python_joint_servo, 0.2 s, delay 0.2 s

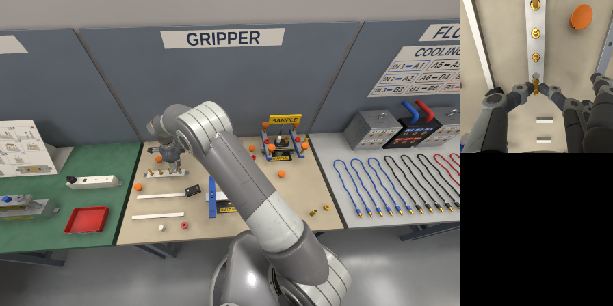R joints -52 55 0 76 -16 57 27, 468 519 929, 0 -1 -100, 99 17 0, 6, tips 0 -17 176, 30 108 169, 0 13 178, -30 108 170. Torso joints 865. Base. Camera 13 169 1725, 59 10 -80, 17 -99 0
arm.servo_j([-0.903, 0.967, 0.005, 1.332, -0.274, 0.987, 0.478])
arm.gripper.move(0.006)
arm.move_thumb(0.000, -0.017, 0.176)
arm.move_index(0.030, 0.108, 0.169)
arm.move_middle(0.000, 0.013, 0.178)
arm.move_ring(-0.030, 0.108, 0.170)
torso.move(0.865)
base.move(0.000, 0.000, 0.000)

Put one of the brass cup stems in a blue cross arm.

arm.servo_j([-0.972, 0.800, -0.131, 1.470, -0.225, 1.112, 0.825])
arm.gripper.move(0.000)
arm.move_thumb(0.000, -0.010, 0.173)
arm.move_index(0.030, 0.096, 0.176)
arm.move_middle(0.000, 0.003, 0.174)
arm.move_ring(-0.030, 0.098, 0.175)
